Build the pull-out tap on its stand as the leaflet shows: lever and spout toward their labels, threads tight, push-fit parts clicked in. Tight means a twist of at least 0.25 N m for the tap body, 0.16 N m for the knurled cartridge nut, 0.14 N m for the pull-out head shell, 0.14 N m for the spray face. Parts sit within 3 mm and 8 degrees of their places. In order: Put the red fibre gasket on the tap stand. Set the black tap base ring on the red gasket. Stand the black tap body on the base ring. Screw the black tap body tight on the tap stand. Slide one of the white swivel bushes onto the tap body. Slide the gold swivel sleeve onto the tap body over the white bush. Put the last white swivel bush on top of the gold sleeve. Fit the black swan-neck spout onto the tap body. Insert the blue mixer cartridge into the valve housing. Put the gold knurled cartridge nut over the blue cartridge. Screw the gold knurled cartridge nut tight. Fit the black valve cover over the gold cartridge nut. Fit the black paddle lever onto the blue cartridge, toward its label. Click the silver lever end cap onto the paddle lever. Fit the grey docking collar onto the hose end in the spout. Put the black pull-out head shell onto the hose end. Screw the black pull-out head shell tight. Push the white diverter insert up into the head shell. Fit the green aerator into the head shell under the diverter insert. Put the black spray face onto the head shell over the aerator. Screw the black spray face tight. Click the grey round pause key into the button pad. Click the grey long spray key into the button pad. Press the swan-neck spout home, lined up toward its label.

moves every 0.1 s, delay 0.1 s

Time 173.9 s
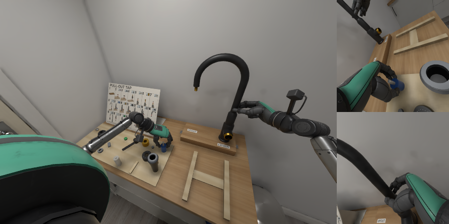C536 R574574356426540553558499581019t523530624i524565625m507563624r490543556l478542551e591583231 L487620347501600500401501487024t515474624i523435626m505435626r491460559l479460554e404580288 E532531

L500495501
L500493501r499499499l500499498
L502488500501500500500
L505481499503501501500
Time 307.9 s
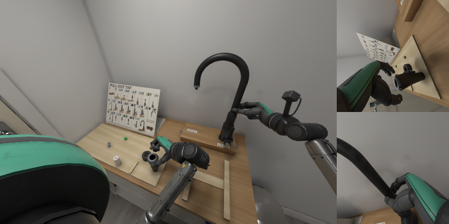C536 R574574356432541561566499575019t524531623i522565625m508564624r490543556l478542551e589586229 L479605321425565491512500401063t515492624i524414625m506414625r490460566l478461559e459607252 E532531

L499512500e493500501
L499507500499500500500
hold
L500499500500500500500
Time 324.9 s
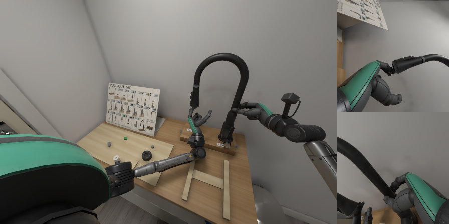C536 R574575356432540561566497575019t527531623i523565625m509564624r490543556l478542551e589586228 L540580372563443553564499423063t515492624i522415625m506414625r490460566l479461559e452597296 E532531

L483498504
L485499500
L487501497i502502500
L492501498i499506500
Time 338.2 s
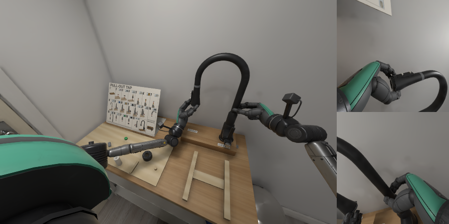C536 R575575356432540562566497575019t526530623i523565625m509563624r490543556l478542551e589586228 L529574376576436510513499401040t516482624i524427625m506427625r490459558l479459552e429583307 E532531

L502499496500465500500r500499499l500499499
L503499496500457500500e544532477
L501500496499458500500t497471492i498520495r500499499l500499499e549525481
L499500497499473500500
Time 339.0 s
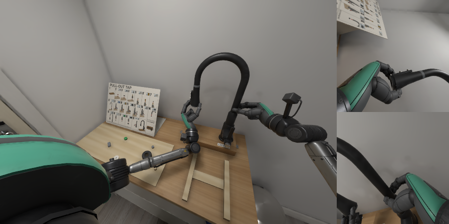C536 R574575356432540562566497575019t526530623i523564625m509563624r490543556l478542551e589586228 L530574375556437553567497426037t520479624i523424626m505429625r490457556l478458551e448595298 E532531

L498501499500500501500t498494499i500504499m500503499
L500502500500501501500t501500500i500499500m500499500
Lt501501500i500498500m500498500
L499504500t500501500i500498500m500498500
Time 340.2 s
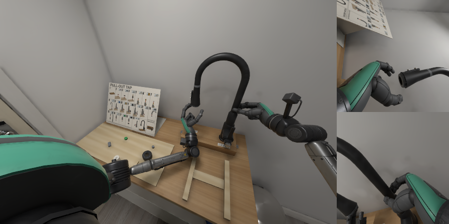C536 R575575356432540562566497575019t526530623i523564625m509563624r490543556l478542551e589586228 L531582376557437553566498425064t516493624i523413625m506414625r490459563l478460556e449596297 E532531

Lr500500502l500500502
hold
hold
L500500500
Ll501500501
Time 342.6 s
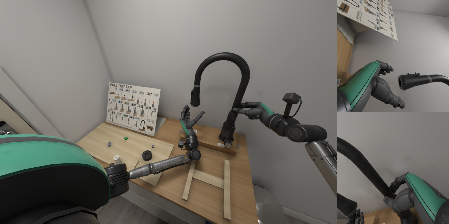C536 R575575356432540562566497575019t526530623i523564625m509563624r490543556l478542551e589586228 L527582370545432558562476425081t515502625i521407626m504404625r487405622l472405606e448599291 E532531

L475500477491500465500t500489500i500512500m500512500r500512500l500510502
L469502479493498461500t500488500i500512500m500512500r500512500l501514502
L464504481496497458500t500490500i500511500m500512500r500511500l500512500
L459506484500496457500t500491500i500505500m500505500r500505500l500504500
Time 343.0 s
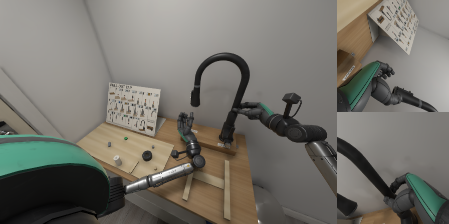C536 R575575356432540562566497575019t526530623i523564625m509563624r490543556l478542551e589586228 L514582361507426567540441430052t515488625i521421625m504420625r487420622l473419609e446603282 E532531

L456508487503494457500t500498500i500503500m500504500r500503500l500503500
L454510490506493457500t500497500
L453512491508492457500t500497499i500503499
L451513490510490458500t501486498i500508499m500504499
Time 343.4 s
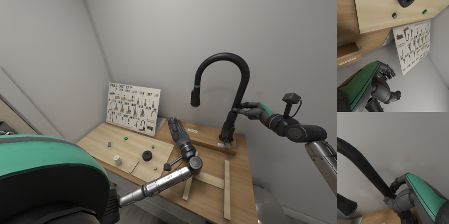C536 R575575356432540562566497575019t526530623i523564625m509563624r490543556l478542551e589586228 L496586356463432563509430429043t515483625i521425626m504425625r487424622l472423609e443605275 E532531

L451513488511488459500t500499500i500499500m501500500
L451513486513487461500i500497501m500499500
L452513484514485462500
L452513482514483462500i500499500
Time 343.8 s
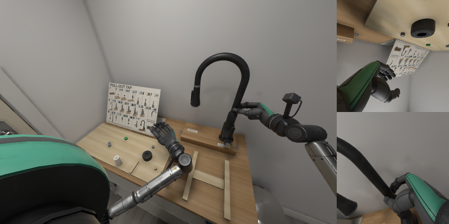C536 R575575356432540562566497575019t526530623i523564625m509563624r490543556l478542551e589586228 L473592350421458544483446418036t515478624i521427625m504426625r487425622l472423609e438605267 E532531

L453513481515481463500
L453512480516480466500e491498476
L455511479516479468500
L459509480515480471500
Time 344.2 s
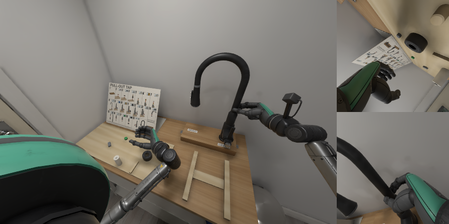C536 R575575356432540562566497575019t526530623i523564625m509563624r490543556l478542551e589586228 L450600339401504512488478403039t515480624i521426625m504426625r487425622l472423609e434605254 E532531

L463509482513482475500
L469512486511485480500
L475514489509488485500
Rt502542477 L484516493506492491500
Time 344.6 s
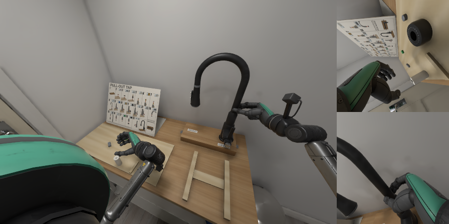C536 R575575356432540562566497575019t526530623i523564625m509563624r490543556l478542551e589586228 L437605331407535493506496400039t515480624i521426625m504426625r487425622l472423609e433604246 E532531

L492516496503495495500e493497495
L498511499e492498501
hold
hold
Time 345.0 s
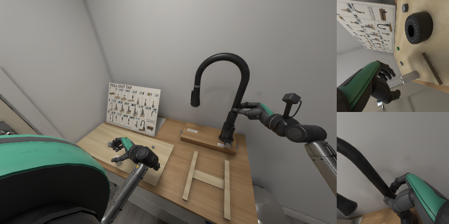C536 R575575356432540562566497575019t526530623i523564625m509563624r490543556l478542551e589586228 L432611329411544487514501401039t515480624i521426625m504426625r487425622l472423609e431602243 E532531

hold
L500500501
L500501501
L501505501
L502509501
L502513501
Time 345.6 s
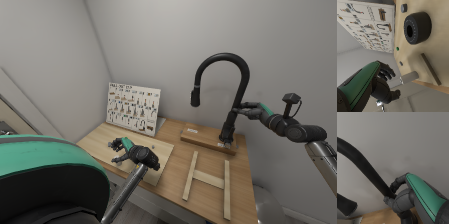C536 R575575356432540562566497575019t526530623i523564625m509563624r490543556l478542551e589586228 L432612329411544488514501401039t515480624i521426625m504426625r487425622l472423609e431602243 E532531

L501515501500501499500e492498502
L501515500e488497504
L500513500e489497505
L500511500e495498502
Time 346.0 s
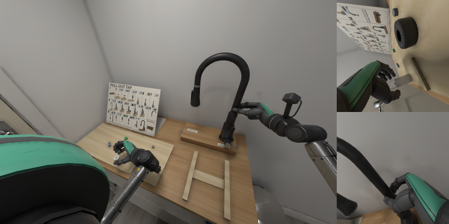C536 R575575356432540562566496575019t526530623i523564625m509563624r490543556l478542551e589586228 L433619329411545488513501401039t515480624i521426625m504426625r487425622l472423609e428601243 E532531

L501510501e498499500
hold
hold
L500500500
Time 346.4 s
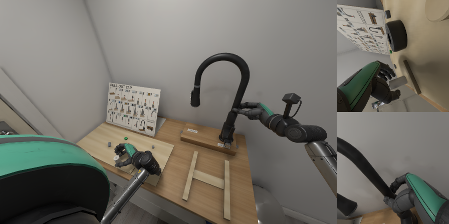C536 R575575356432540562566497575019t526530623i523564625m509563624r490543556l478542551e589586228 L433622329411545488513500401039t515480624i521426625m504426625r487425622l472423609e427601244 E532531

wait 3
Lt500495500i500505500m500505500r500505500l500504500
hold
Lt500495500i500505500m500505500r500505500l500504500
Lt500496500i500505500m500505500r500505500l500505500
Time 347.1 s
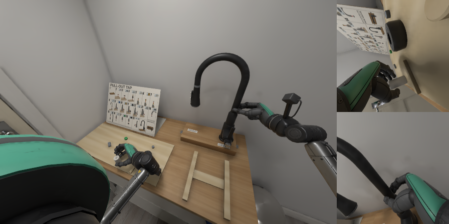C536 R575575356432540562566497575019t526530623i523564625m509563624r490543556l478542551e589586228 L433622329411545488513500401031t515476624i521430625m504430625r487429622l472427609e427601243 E532531

Lt500496500i500505500m500505500r500505500l500505500
Lt500496500i500505500m500505500r500505500l500505500
Lt500496500i500505500m500505500r500505500l500505500
Lt500499500i500501500m500501500r500506500l500506500
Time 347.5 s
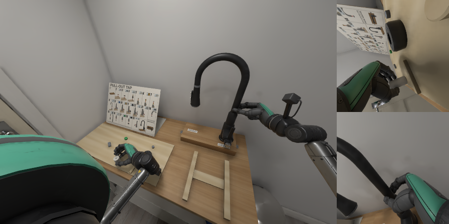C536 R575575356432540562566497575019t526530623i523564625m509563624r490543556l478542551e589586228 L433622329411545488513500401022t515473625i521436626m504435626r487435622l472433609e427601243 E532531

Lt501490498i500504499m500502499
Lt501481494i499508497m500504498
Lt502477492i499511496m501506497
Li499512496m501507497
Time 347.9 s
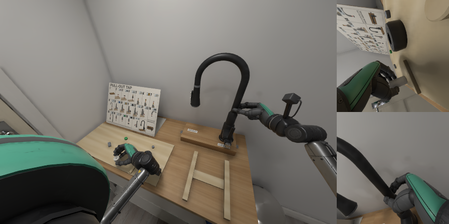C536 R575575356432540562566497575019t526530623i523564625m509563624r490543556l478542551e589586228 L433622329411545488513500401019t516469624i521435626m504435626r487440622l472438609e427601243 E532531

L500500501i500515496m501510497r500502500l500502500
hold
hold
hold
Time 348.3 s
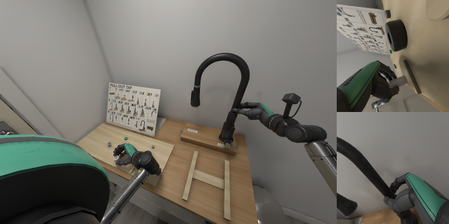C536 R575575356432540562566497575019t526530623i523564625m509563624r490543556l478542551e589586228 L433622329411545488513501401019t516470624i522436626m504435626r487442622l472440609e427601244 E532531

hold
L500498501
L500496501
L501493501
L501488501499501501500
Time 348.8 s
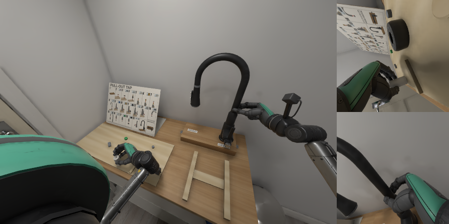C536 R575575356432540562566497575019t526530623i523564625m509563624r490543556l478542551e589586228 L433621329411545488513500401019t516470624i522436626m505435626r487442622l472440609e427601244 E532531

L502481503498502502500
L506477508496506506500
L510477515492511513500e502503513
L515481520488516519500e504504514
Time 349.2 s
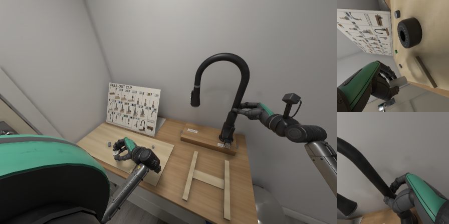C536 R575575356432540562566496575019t526530623i523564625m509563624r490543556l478542551e589586228 L434613331408539492507497400019t516470624i522436626m505435626r487442622l472440609e427602246 E532531

L519486523486519524500
L522488525485520528500
L525488527485520531500
L528487527485520533500
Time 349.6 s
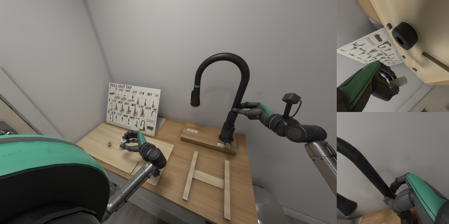C536 R575575356432540562566496575019t526530623i523564625m509563624r490543556l478542551e589586228 L442605342401504514486475404019t516470624i522436626m505435626r487442622l472440609e426602254 E532531

L530487526485519535500
L532487525486517537500
L533487523488516538500
L535487521489515539500
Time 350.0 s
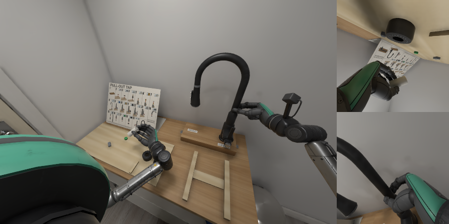C536 R575575356432540562566496575019t526530623i523564625m509563624r490543556l478542551e589586228 L457597355421457545484444418019t516470624i522436626m505435626r487442622l472440609e424601269 E532531

L537488520490513540500
L539489519492511541500
L541490517494510541500
L542491515496509542500
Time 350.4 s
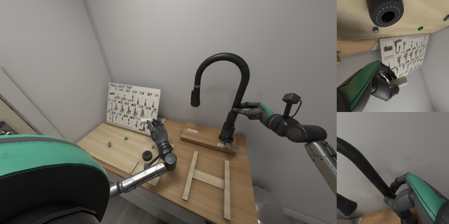C536 R575575356432540562566496575019t526530623i523564625m509563624r490543556l478542551e589586228 L473591362458432560505432427019t516470624i522437626m505435626r487442622l472440609e424599276 E532531

L543493514497508542500
L544495512499507543500
L545496510501506543500
L545497508502504543500
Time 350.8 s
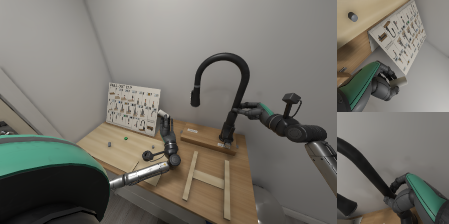C536 R575575356432540562566496575019t526530623i523564625m509563624r490543556l478542551e589586228 L493588368510424564536443426019t516470624i522437626m505435626r487442622l472440609e426597284 E532531

L544499507504503541500e506493519
L542500506505503538500
L539501505505502535500t502479493i499513495m500510495
L536501505505501529500
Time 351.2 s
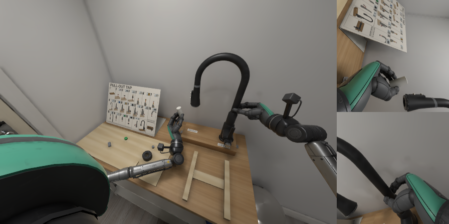C536 R575575356432540562566497575019t526530623i523564625m509563624r490543556l478542551e589586228 L512588370553439559557475422019t516470624i522437626m505435626r487442622l472440609e429595291 E532531

L533501507505501523500
L527500509504501516500
L521500509502500510500
L514500507
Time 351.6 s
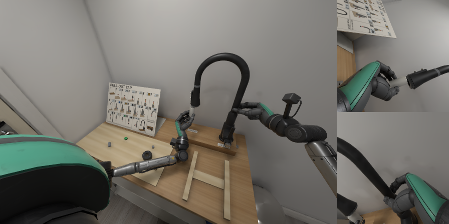C536 R575575356432540562566496575019t526530623i523564625m509563624r490543556l478542551e589586228 L527588373570455555561498421019t516470624i522437625m504436625r487442622l472440609e436594296 E532531

hold
L502500502
hold
hold
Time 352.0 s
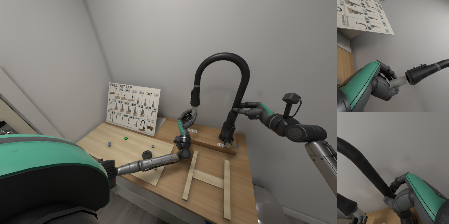C536 R575575356432540562566496575019t526530623i523564625m509563624r490543556l478542551e589586228 L528588374570455555561499421019t516470624i522437625m504436625r487442622l472440609e437594297 E532531

L500500501502500498500
L500499502504500496500
L501499502504500496500
L501499501502500497500
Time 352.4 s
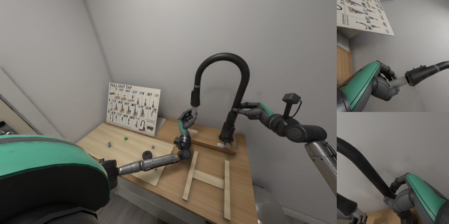C536 R575575356432540562566496575019t526530623i523564625m509563624r490543556l478542551e589586228 L528588375569451554561500421019t516470624i522437625m504436625r487442622l472440609e438594297 E532531

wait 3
L501500501
L501499501
L501497501501500500500
L501496500
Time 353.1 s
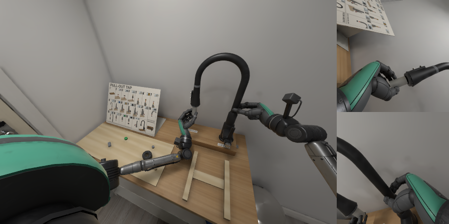C536 R575575356432540562566497575019t526530623i523564625m509563624r490543556l478542551e589586228 L529587375568449553561499421019t516470624i522437625m504436625r487442622l472440609e440594297 E532531

Rt503542477m496479489 L501496500
L500497501
L500497501
Ri497480492m494478488 L500497501
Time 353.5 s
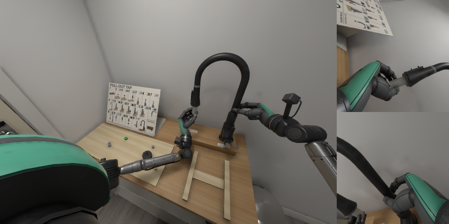C536 R575575356432540562566497575019t528530623i524564625m511563624r490543556l478542551e589586228 L529585375568449553561500421019t516470624i522437625m504436625r487442622l472440609e439594298 E532531

hold
Rt503543476m497480490
Rt505543476m502483492
hold
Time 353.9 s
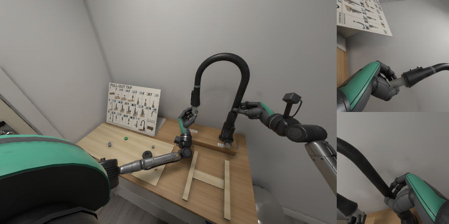C536 R575574356432540562566495575019t524529623i524564625m501563624r490543556l478542551e589586228 L529585375568449553561500421019t516470624i522437625m504436625r487442622l472440609e439594298 E532531

R501505501 L501499500
L500496501
Rt502543476m500482491 L500494501
L500494501
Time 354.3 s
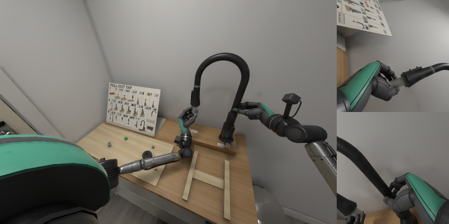C536 R575575356433540562566496575019t527530623i525564625m505563624r490543556l478542551e589586228 L529584374568449553561500421019t516470624i522437625m504436625r487442622l472440609e439594298 E532531

L500494501
L500495501
L500496501
hold
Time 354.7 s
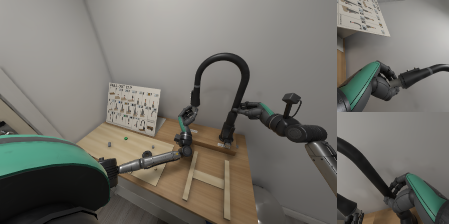C536 R575574356433540562566495575019t526530623i525564625m503563624r490543556l478542551e589586228 L529581375568449553561500421019t516470624i522437625m504436625r487442622l472440609e438594298 E532531

hold
Rt503543476i496479491m502482491
hold
Lt501479493r500505498
hold
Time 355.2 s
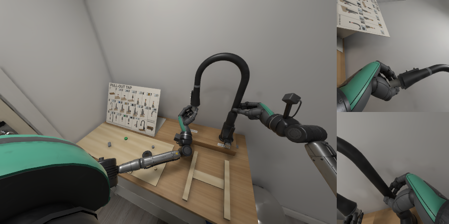C536 R575575356433540562566496575019t526530623i524564625m506562624r490543556l478542551e589586228 L528581375568449553561500421019t516470624i522437625m504436625r487442622l472440609e438594298 E532531

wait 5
Rt501543476i496478491m499483492
hold
hold
hold
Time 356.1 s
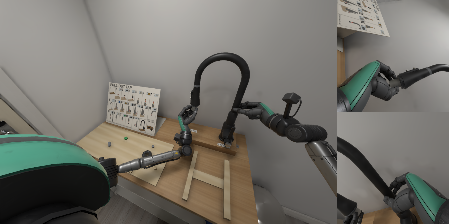C536 R575575356433540562566496575019t526530623i524564625m506562624r490543556l478542551e589586228 L528581375568449553561500421019t516470624i522437625m504436625r487447620l472440609e438594298 E532531

Lt496514500i500496500m500495500
Lt495518500i499491501m501494500
Lt496518500i498490502m501494500
Lt497517499i499490501m500493501
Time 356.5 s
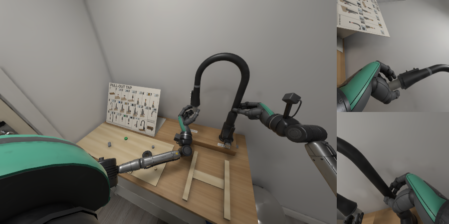C536 R575574356433540562566496575019t526530623i524564625m506562624r490543556l478542551e589586228 L528581375568449553561500421037t512483624i521431626m505431625r487447620l472440609e438594298 E532531

Lt498512499i501492500m500492501
Lt499506500i501493500m500492501
Lt500501500i501493500m500493500
Li501493500m500493500
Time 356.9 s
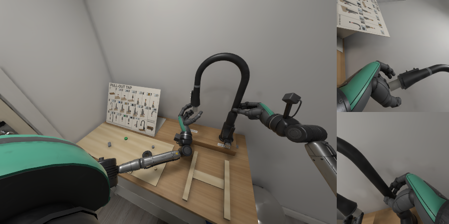C536 R575574356433540562566496575019t526530623i524564625m506562624r490543556l478542551e589586228 L528581375568449553561500421061t510497624i521421627m505422626r487447620l472440609e438594298 E532531

Lt500499500i501493499m500493500
Li501494499m500493499
Li500495499m499494499
hold
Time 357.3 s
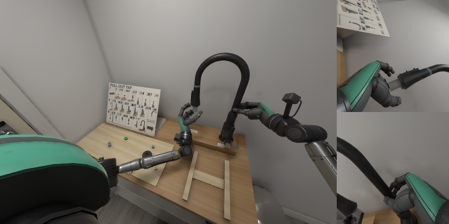C536 R575574356433540562566496575019t526530623i524564625m506562624r490543556l478542551e589586228 L528581375568449553561500421068t510496624i522412626m505413626r487447620l472440609e438594298 E532531

R501504502 Lm500498500
R500507503497500502500 L501497501
R500510504495500503500 L501494501
R499513504 L500491501
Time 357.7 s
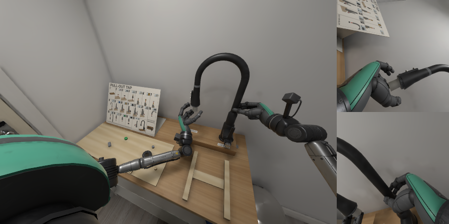C536 R575575357432540562566497575019t526530623i524564625m506562624r490543556l478542551e589586229 L529580375568449553561500421071t510496624i522410625m504410625r487447620l472440609e438594298 E532531

R499516504t501543476i496477490 L500491501r501501500
R500519504 L501491502
R500521503t496542478i497479491m499481491 L502493502r502502500
R500522503 L501494503r501504500
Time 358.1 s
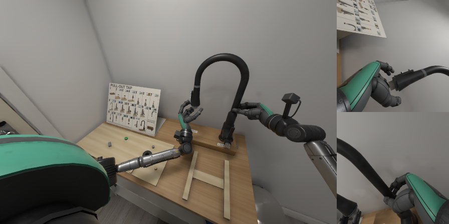C535 R575575357432539562566497575019t526530623i523564625m506562624r490543556l478542551e589586229 L529576375568448552561500421071t510496624i522410625m505410625r488446620l472440609e438593299 E532531

L501496503r501505499
R499521504 L501496503r500505498
L502494503r499504497
L502491502r499503498
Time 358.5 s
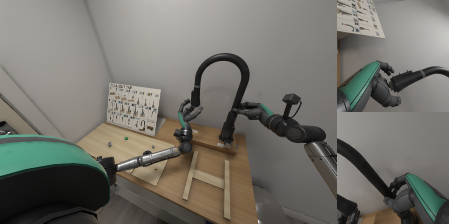C536 R575575357432539562567497575019t526529623i525564625m506562623r490543556l478542551e589586229 L528574375568449553561500421071t510496624i522410625m505410625r488448621l472440609e437593299 E532531

L502490502r500502499
L502488502
L502486502
L501484502
